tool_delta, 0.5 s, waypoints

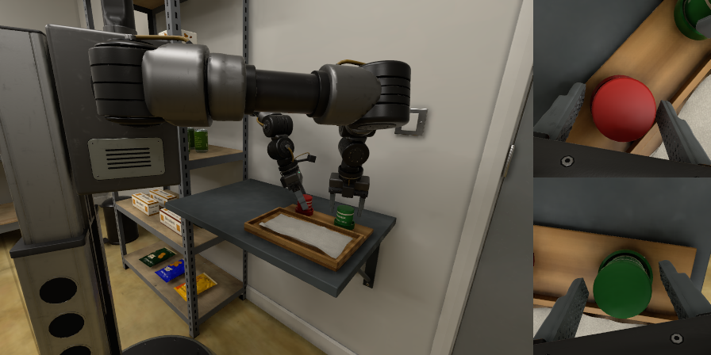R 260 308 736, 8 97 24, 94 0 -33, 72. L 144 320 830, 45 89 -8, -17 0 -99, 72. Base. Camera 377, 1 27 96, 100 -3 0

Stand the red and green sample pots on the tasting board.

R501499477500500500500 L502500477500500500499 B500500500
